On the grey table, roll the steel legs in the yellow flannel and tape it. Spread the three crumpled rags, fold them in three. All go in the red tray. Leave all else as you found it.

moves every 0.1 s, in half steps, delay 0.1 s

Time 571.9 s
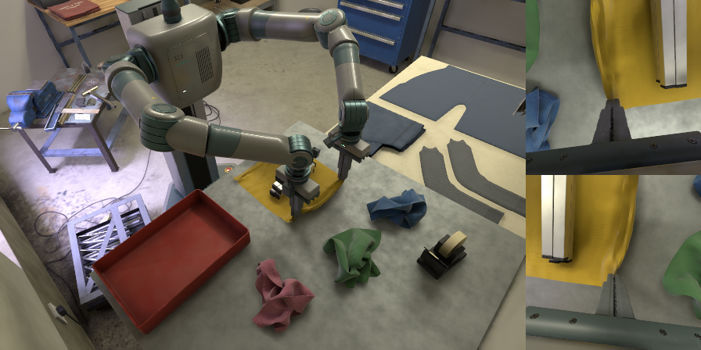C547 R512716405500600500567500426002e428627410 L553716443501600500433501574002e546624525

R482458516 L482460519502500501500
R481460518 L482458519
R481460521 L481458521
R480462522 L480462522
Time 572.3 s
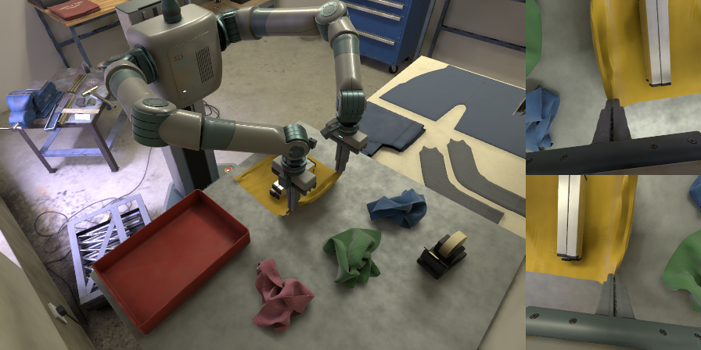C547 R509710407500600500567500426002e426624409 L551710446500600500433500574002e547620528

R476466524 L478466524498500499500
R474468526498500499500 L476470527
R472472529 L473472527497500497500
R472474529497500497500 L470474527
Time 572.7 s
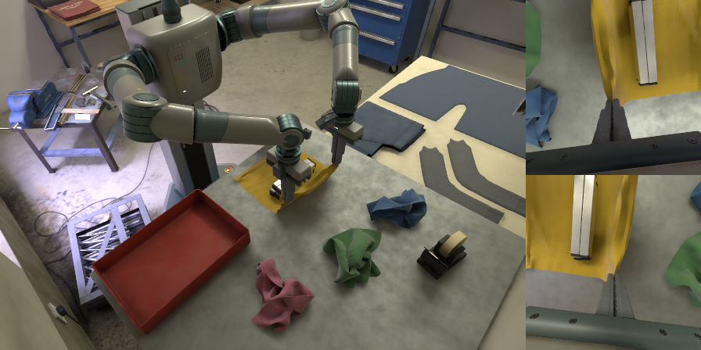C547 R506705411500600500567499426002e422619408 L548705449501600500433501574002e548615532

R472476529497500497500 L471476530497500497500e503472525
R472478529495500496500e477474497 L471478530495500496500
R471480530494500495500 L471482530494500495500
R471486530493500492500 L471484530492500494500
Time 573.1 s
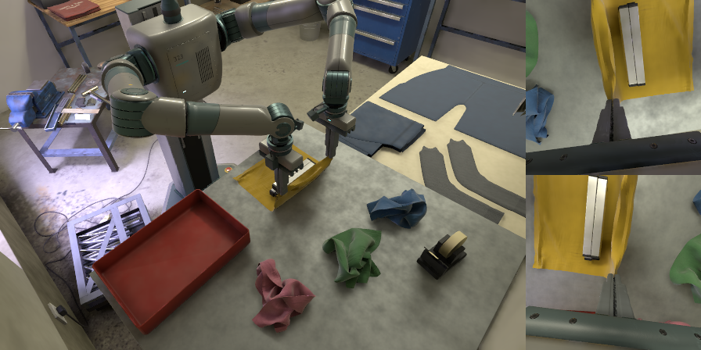C547 R501701416502600497567496426002e418615407 L543701454503600497433504574002e549610537

R468490531492500491500 L469488532491500492500
R468492531490500490500 L469490529489500491500
R469492532489500488500 L471494530488500490500
R472496532487500487500 L471496530487500487500
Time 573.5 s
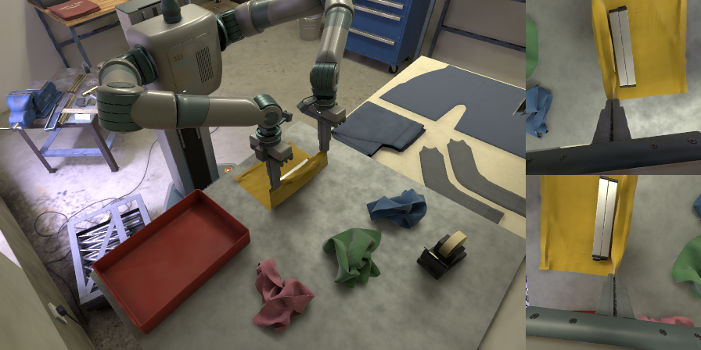C547 R496700421508599492567489427002e412610406 L539700459508599492433511574002e550605543

R473500530484500485500 L472500532484500485500
R475502528483500483500 L473502530481500482500
R473508527481500482500 L475508528479500481500
R475510528479500481500e495484506 L476512527479500481500e494480513
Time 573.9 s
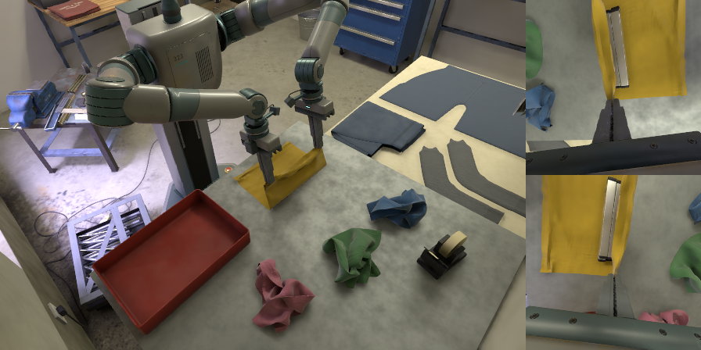C547 R492700425516597482565476428002e408607406 L534700464517597482435525572002e550600548

R477514525479500481500 L474516526479500481500e497490507
R477518525479500481500 L476518524479500481500e508512506
R478520521479500481500 L477520522479500481500e519540502
R479524519479500481500 L481524521479500481500e521550496
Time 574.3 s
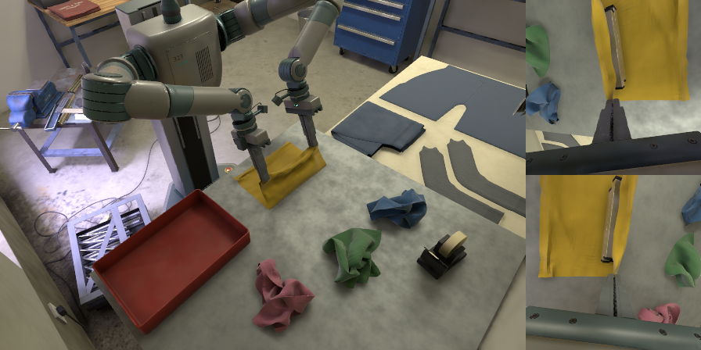C547 R488703430527592471562460432002e407604406 L530703468527592471439540568002e550598551

R482526519479500481500 L483526517479500481500
R483528517479500481500 L483526515479500481500
R485530516478500480500 L484528513479500481500
R487530513479500481500 L486530512479500481500
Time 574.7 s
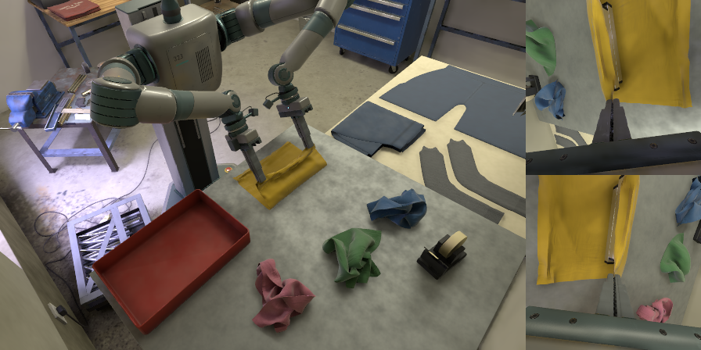C547 R486707432536584460557446438002e410607406 L528707471537584460444554562002e553605550

R490534510479500481500 L488534508479500481500e515578471
R494536508481500482500 L491536508481500482500e519596477
R495534506483500483500 L495534506483500483500
R496532505486500486500 L496532505484500487500
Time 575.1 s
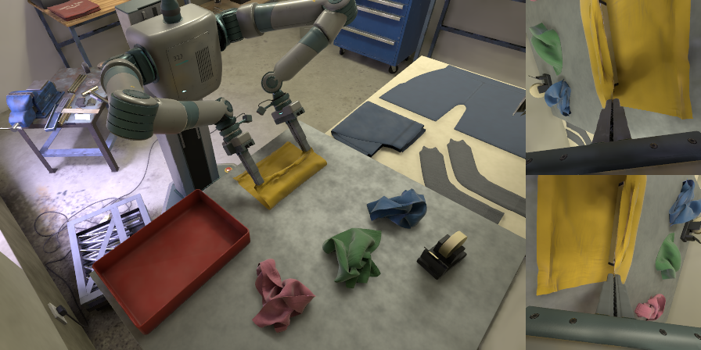C547 R484714434546573450550432446002e418618406 L526714472546573450451568554002e556621545

R497524503490500490500e526538506 L497524503489500491500
R497518503492500494500 L497518500492500494500
hold
R497504500 L499504502
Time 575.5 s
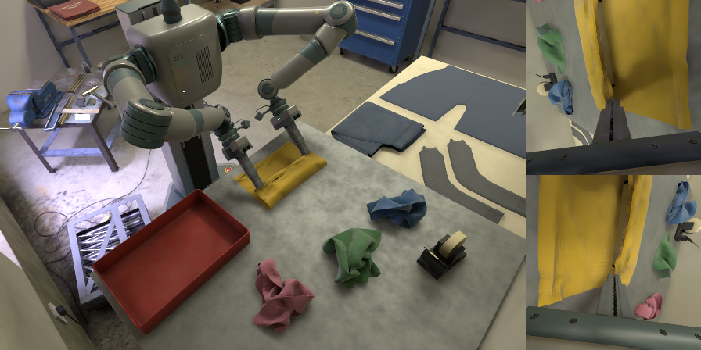C547 R484717434549569446546427449002e421623407 L526717472549569446454573551002e557627543

hold
hold
R499498502
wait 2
R500500500 L500502500
R500504500502500501500 L500504500
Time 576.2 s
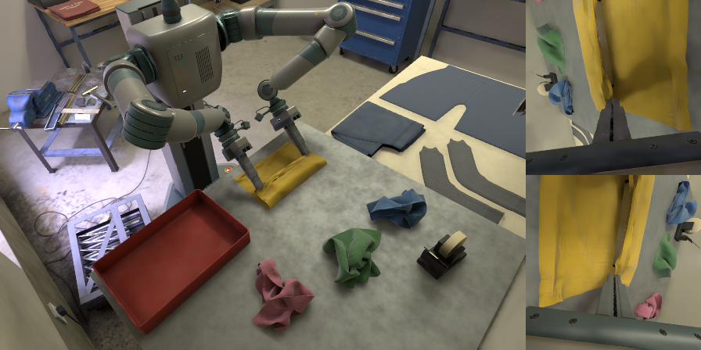C547 R484718434549568446546427450002e422624407 L526718472549568446454573550002e557628543

R501508498 L500508497502500501500
R501512498504502501500 L500512497503500503500
R501512498 L500512497
R501512498503502503500 L500512497503502503500
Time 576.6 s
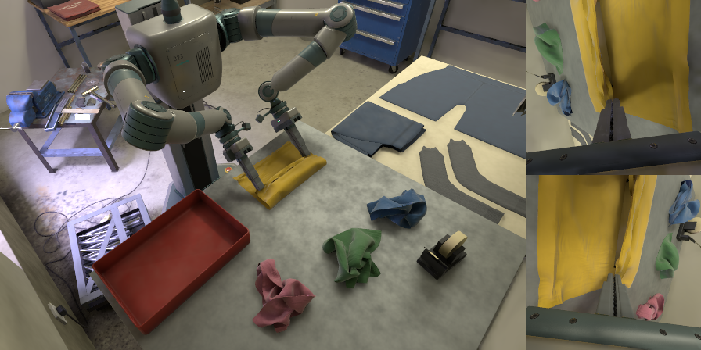C547 R485719434548570447547428448002e422625407 L527719472549569447453572551002e557629543

R501508498502500501500 L501510498
R500506500502500501500
L500504500502500501500
hold
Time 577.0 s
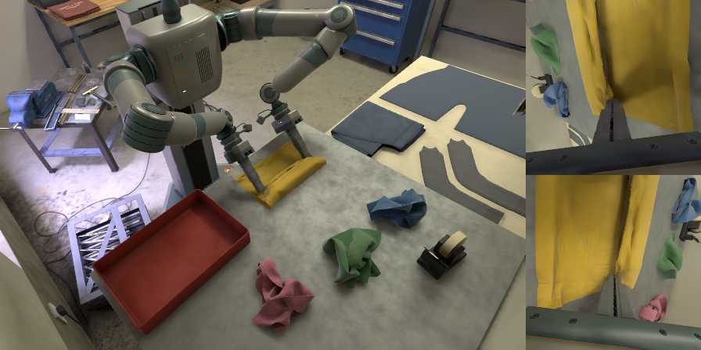C547 R485721433547571447547429447002e422626406 L527721471548570447453571552002e557630543

hold
hold
hold
R497496503502500501508 L497496503500500500508
R495494503502500501517 L495492506502500501517
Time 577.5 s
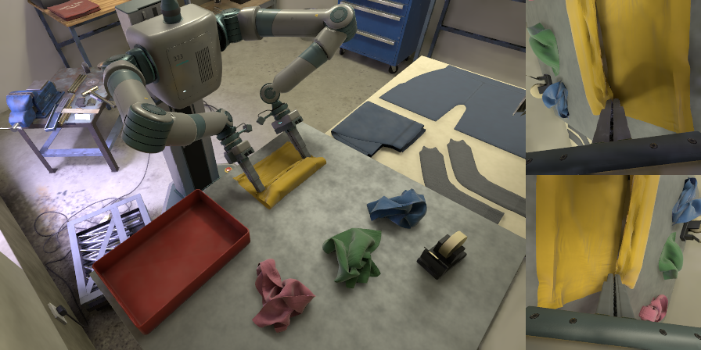C547 R485721433547571448547429447002e421626406 L527721471547571447453571553009e557630543

R493490505 L495490506
R493490505500500503500 L493490505
L496492505502500501500
hold
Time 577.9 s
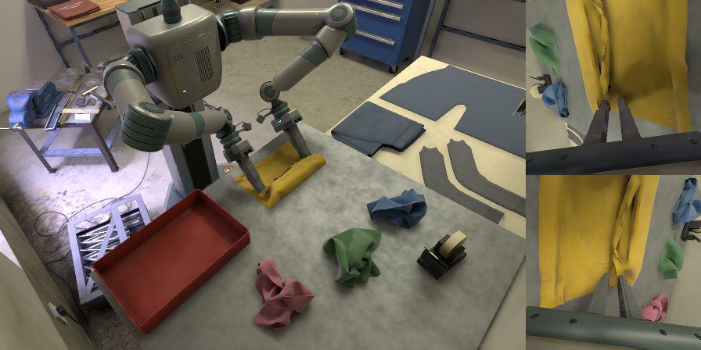C547 R484720434546572448548430447019e421625406 L526720472547572448452570553019e557628544

L499496502
hold
hold
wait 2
R492494507503500503500 L490494510505500504500
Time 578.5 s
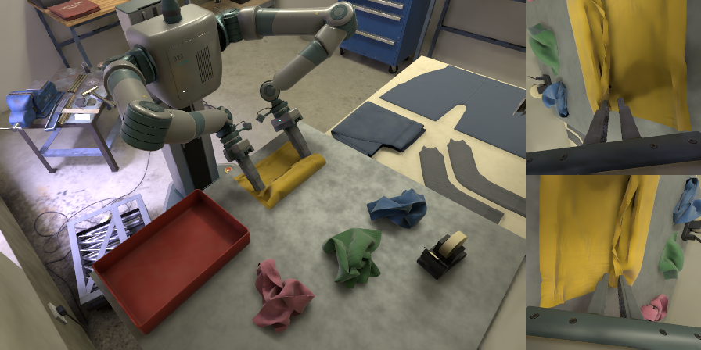C547 R484720434546572448548431447019e421624406 L526720472546572448452570554019e557628544

R486490512506500505503 L483488517509500508503e496472505
R479482517512500510500 L481474523516500515500e493446515
R478476518517500514510 L484462523522500520505e493428528
R480468515520500516500 L495454519527498524500
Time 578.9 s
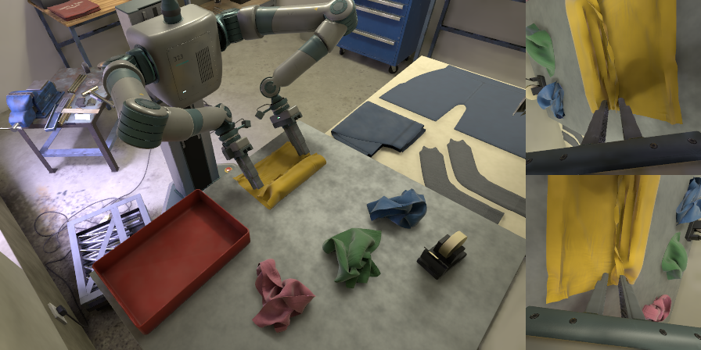C547 R482718436543576451551435444029e420622406 L524718474543577453449564557027e557624545

R485464509521500519507 L507454513530498527507
R495464506521500519500e462438503 L527462508529498528500
R506468505521498519508 L542468503529498528507
R522474505521498519500 L554474500529498528500
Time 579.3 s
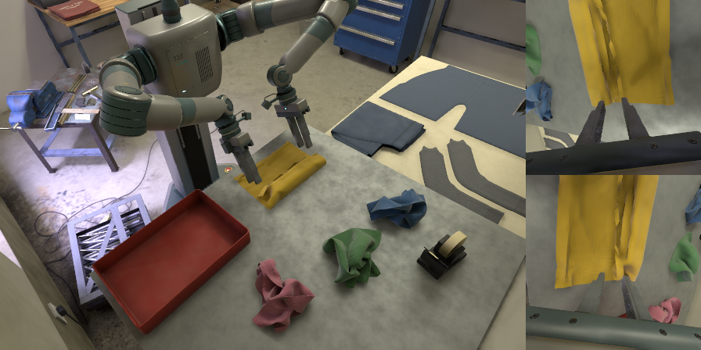C547 R480713437535585461557447437044e413613406 L526711476531589467440545566042e556611552

R533482506519498518508 L558476498527498527507
R542486505519498518500 L558478498527498527500e502490517
R543490507519498518508 L557478499527498527507e502500504
R545488508519498518500 L557478499527498527500e502508494
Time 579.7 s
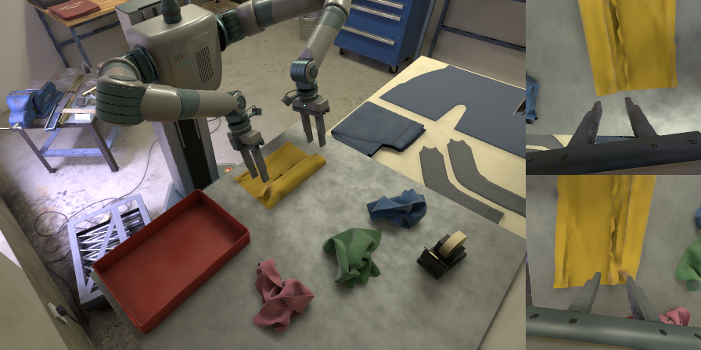C547 R486710438526592471562461432060e412607407 L536707476517597483434524571055e556607558

R545490508519500515508 L554478500527500527504e502518481
R545490508519500515500 L549480493527500527500
R545490508519498515508 L543482488527500527504
R545490508519498518500 L538484479527500527500
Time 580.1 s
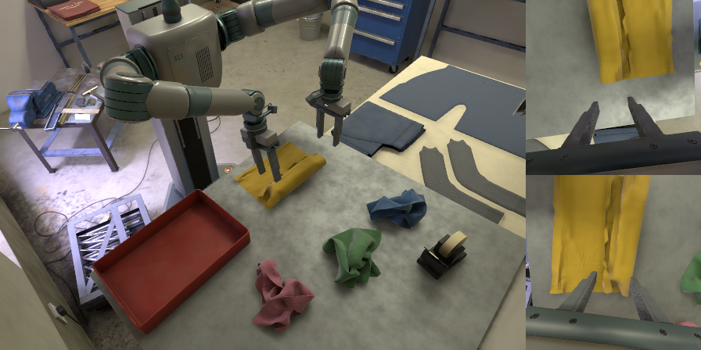C547 R494709439517597482566475429076e416607409 L546704475501600499431502573063e557609557

R543492507517498517500 L533488475530500527503
R544494509517498517500 L531488471530500527500
R541502513516498513503 L528488471528500525503
R538506513514500511500 L525488472526500526500
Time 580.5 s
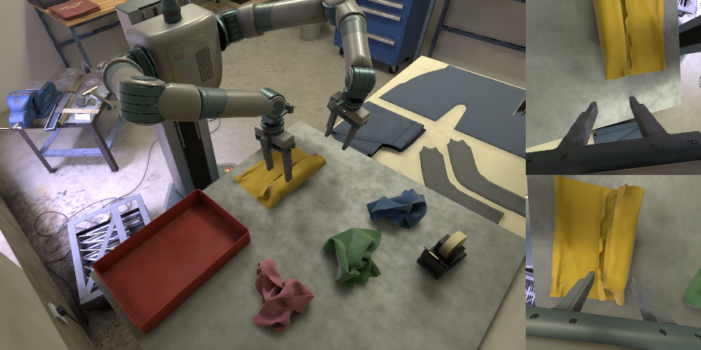C547 R501708440507599493568490428079e423610411 L552702471485598516433478571069e555615545

R534510515511500509500 L522488476522500523500
R527508511508500509500 L518490481517500517500
R520504511506500505500 L513492487514500511500
R509502505
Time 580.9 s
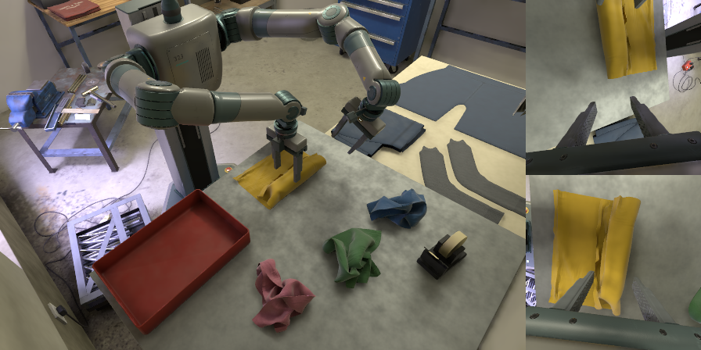C547 R507709442501600499569499427079e430615414 L556700466473592528437461567069e549623529

hold
R499498502500500500500
L499498502500500500500
hold
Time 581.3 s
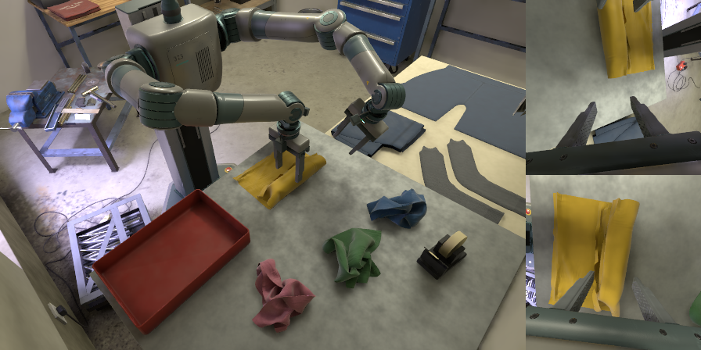C547 R508710442501600500569500427079e431616414 L556700466471591531438458566069e547626525

hold
hold
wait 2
L495496503
hold
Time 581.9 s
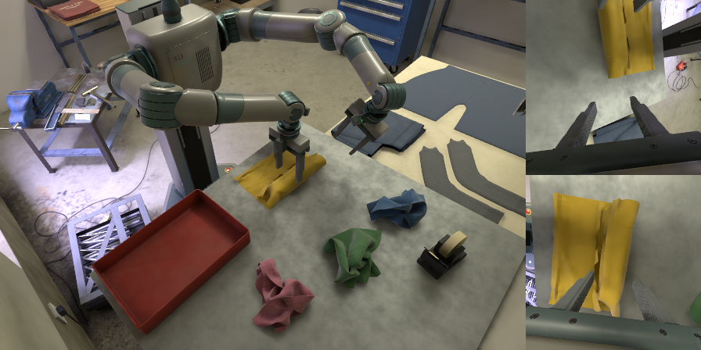C547 R508710442500600500569500427079e431616414 L557700466471591531438458566069e546626524

hold
hold
R497506503500500500506
R496514505500500500517
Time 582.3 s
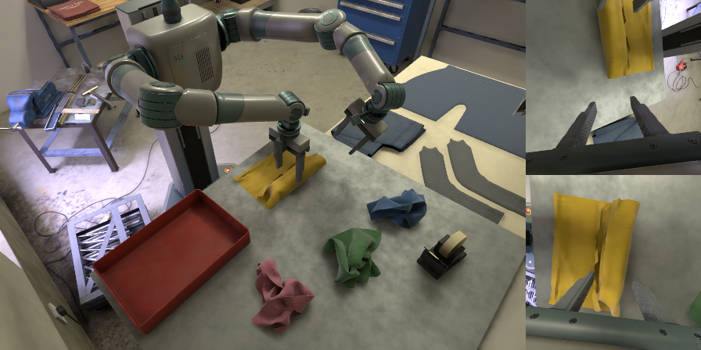C547 R508710442500600500569500427079e431616414 L556700466471591531438458566069e547626525

R493526505
R492532507499500502500
R493538505
R495540503
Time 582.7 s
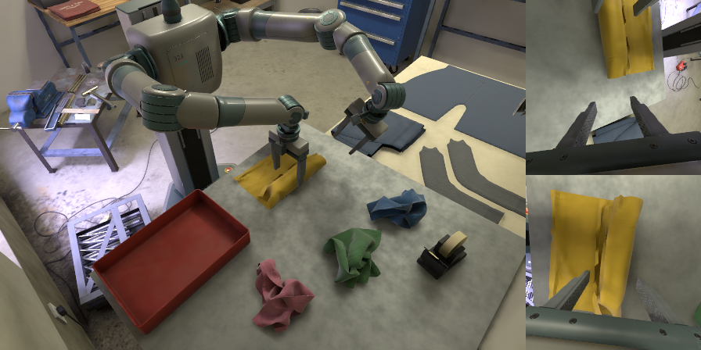C547 R508714443500600500569500427096e432618414 L556700466471591531438458566069e547626525

R499538502e513524503
R499534502
R499526502
R497518500
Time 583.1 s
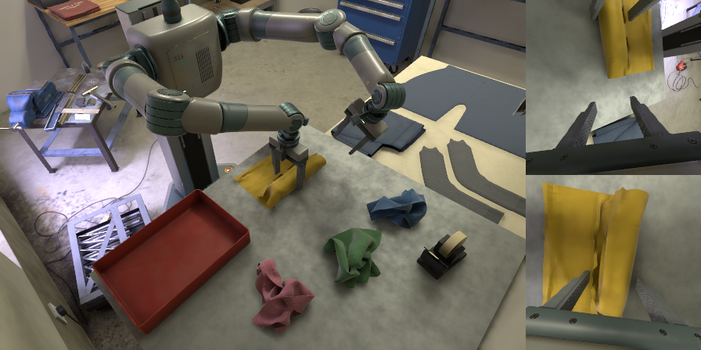C547 R508720443499600500569500427096e434621414 L556700466471591531438458566069e547626525

R497510500
hold
hold
R499498502
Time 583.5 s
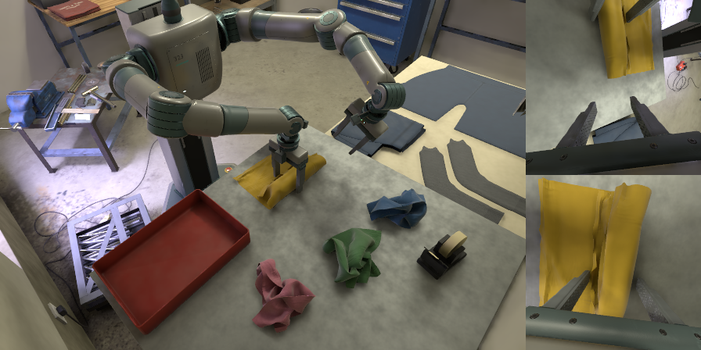C547 R507723443500600500569500427096e434623414 L556700466471591531438458566069e547626525

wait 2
R500498500500500500489
R501496498501500498477
R503496497
R503498497500500497489
R503498497
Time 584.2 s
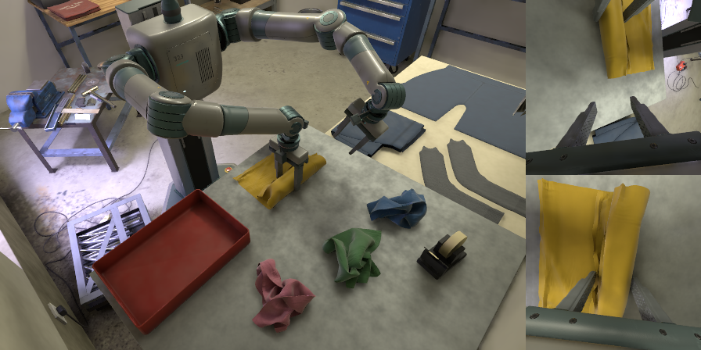C547 R508722442500600500569500427073e434623414 L556700466471591531438458566069e547626525

R503498497500500500490
R503498497500500500490
R501498498500500500497
hold
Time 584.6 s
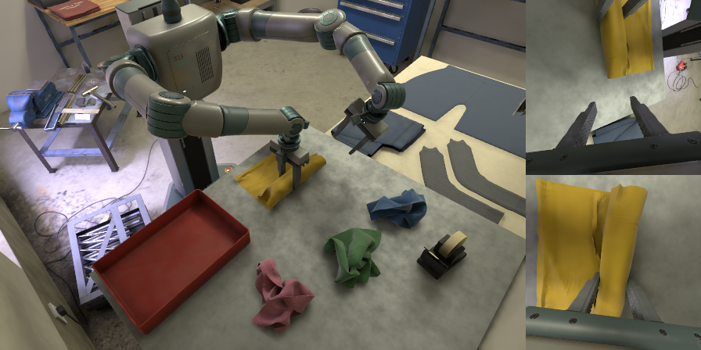C547 R509722442500600500569500427052e434623414 L556700466471591531438458566069e547626525

R498498499500500500490
hold
hold
hold
